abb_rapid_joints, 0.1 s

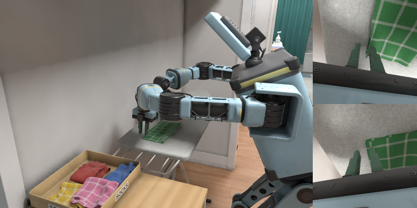R joints 116 30 -97 84 -91 81 -28, 579 -160 909, 6 0 -100, -99 12 -6, 22. L joints 116 12 -98 69 90 -81 -40, 599 53 910, 7 -1 -100, -99 12 -7, 22. Torso joints 419. Base. Camera 179 1154 1466, 29 -90 -33, -95 -30 -1
T_ROB_R: MoveAbsJ [116.3,29.8,-97.4,84.2,-91.3,80.9,-28.2], vmax, fine, tool0;
T_ROB_R: g_MoveTo 21.8;
T_ROB_L: MoveAbsJ [116.0,12.2,-97.6,69.0,90.2,-80.6,-39.8], vmax, fine, tool0;
T_ROB_L: g_MoveTo 22.2;
Set_torso [418.8];
Set_base [0.0,0.0,0.0];

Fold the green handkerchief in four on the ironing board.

T_ROB_R: MoveAbsJ [117.5,29.9,-96.7,84.1,-90.3,82.4,-28.6], vmax, fine, tool0;
T_ROB_L: MoveAbsJ [117.1,12.0,-96.7,68.4,91.0,-82.1,-40.4], vmax, fine, tool0;
Set_base [0.0,0.1,0.0];
